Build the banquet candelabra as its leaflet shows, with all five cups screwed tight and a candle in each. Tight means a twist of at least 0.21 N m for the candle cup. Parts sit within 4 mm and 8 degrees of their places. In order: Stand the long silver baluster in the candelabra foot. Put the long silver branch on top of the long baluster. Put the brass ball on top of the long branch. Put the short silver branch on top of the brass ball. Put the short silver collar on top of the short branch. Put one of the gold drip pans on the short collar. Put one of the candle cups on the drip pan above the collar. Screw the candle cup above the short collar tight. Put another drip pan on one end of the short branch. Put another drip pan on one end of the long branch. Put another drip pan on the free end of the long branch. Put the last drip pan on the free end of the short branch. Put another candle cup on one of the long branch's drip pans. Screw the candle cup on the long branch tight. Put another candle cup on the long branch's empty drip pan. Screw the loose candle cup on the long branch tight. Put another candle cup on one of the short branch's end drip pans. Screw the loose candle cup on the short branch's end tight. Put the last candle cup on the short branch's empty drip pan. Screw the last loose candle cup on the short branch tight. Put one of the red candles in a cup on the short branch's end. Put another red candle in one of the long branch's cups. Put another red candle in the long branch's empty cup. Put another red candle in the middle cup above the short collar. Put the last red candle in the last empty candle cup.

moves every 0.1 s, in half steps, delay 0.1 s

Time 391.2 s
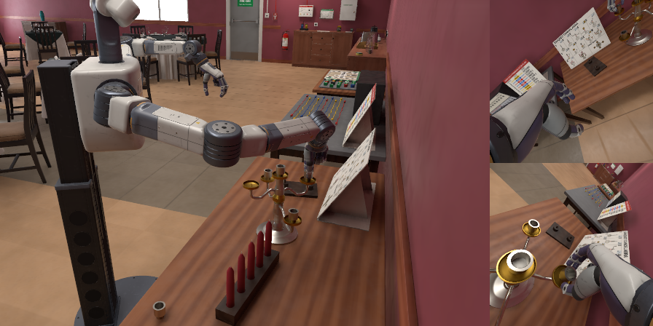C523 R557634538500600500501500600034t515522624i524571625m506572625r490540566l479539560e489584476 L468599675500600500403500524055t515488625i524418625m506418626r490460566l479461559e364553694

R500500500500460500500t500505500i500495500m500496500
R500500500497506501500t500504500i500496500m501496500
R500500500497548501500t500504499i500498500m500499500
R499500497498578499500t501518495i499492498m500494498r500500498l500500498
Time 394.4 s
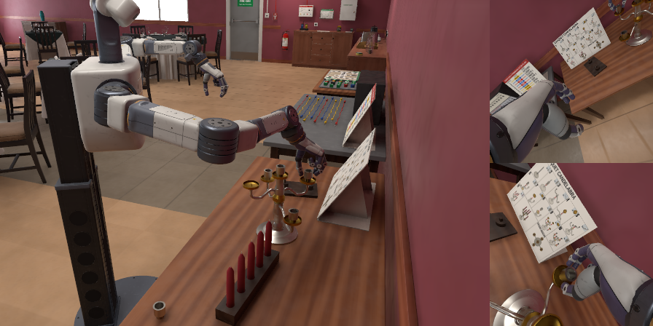C523 R557634538500600499593501537036t515521624i524572625m507572625r490541564l479539559e484579463 L468599675500600500403500524055t515488625i524418625m506418626r490460566l479461559e364553694

R503498499503420499500l500500501
R503500499502422501500
R503500499502422501500
R500502500502420501500r500500501
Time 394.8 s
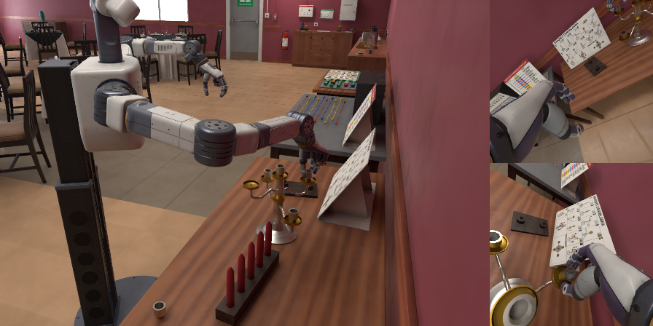C523 R557634538500600500558500582036t515521624i524572625m507572625r490540565l479539559e484581463 L468599675500600500403500524055t515488625i524418625m506418626r490460566l479461559e364553694

R500500500500416500500
R500502500500410500500
R500500500500414500500t500505500i500495500m500496500
R499502502500428500500
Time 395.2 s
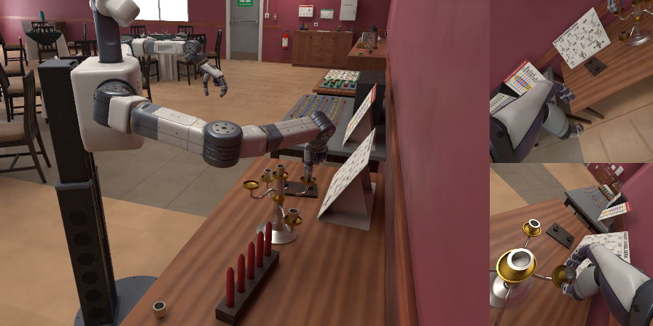C523 R557634538500600500500500600034t515522624i524571625m507571625r490540566l479539560e489584476 L468599675500600500403500524055t515488625i524418625m506418626r490460566l479461559e364553694

Ri500495500m500496500
R500500500500510500500t500504500i500496500m500496500
R501498498500552500500t501503500i500499500m500499500
R499500497498580499500t501514496i499494498m499495498r500500498l500501498e468494414
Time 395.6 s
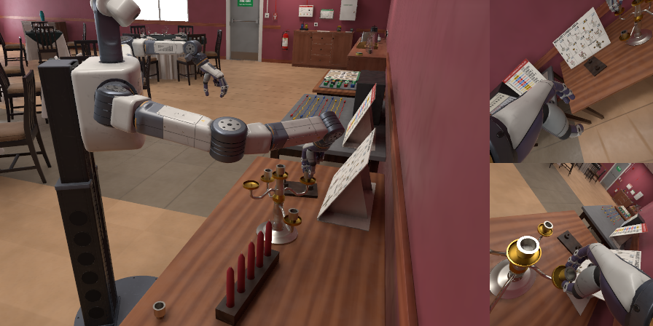C523 R557634538500600500500500600026t514526624i524566626m507566625r490540566l479539560e489585476 L468599675500600500403500524055t515488625i524418625m506418626r490460566l479461559e364553694

R498500499500592500500t503522493i498490496m499492496r500500497l501500497
R500498500501592498500t503522492i498488496m499491496l501500497
R501498503501586498500t504523492i498486496m500490496r500500497l501501497
R501498503501580498500t504526490i498485495m500489496r500500497l501500498
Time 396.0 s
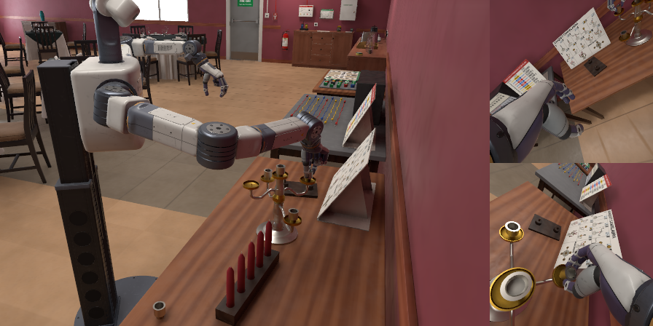C523 R557634538500600499560501580022t514529623i524566625m506565624r490540563l479539556e484581463 L468599675500600500403500524055t515488625i524418625m506418626r490460566l479461559e364553694

R501498503502580501500t504528490i497483495m500487496l500500498
R502498501502580501500t504525491i497486496m500489496r500500497l500500498
R502498501500586500500t504522493i498487497m500490497l500500498
R502498501498594499500t504519494i498490497m500493497r499500497l500501498
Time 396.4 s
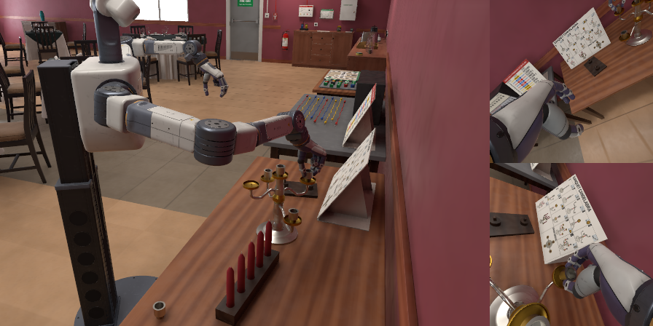C523 R557634538500600500594500534021t514528624i524565625m506564624r491540559l479540553e484579463 L468599675500600500403500524055t515488625i524418625m506418626r490460566l479461559e364553694

R502498501500602500500t503514496i499493498m500495498l500501498
R502500501500608500500t503510498i498495498m500497499r500501498
R502500501499612502500t503507499i499496499m500499500l500501499
R502500501497612501500t503507499i499497499e534504601
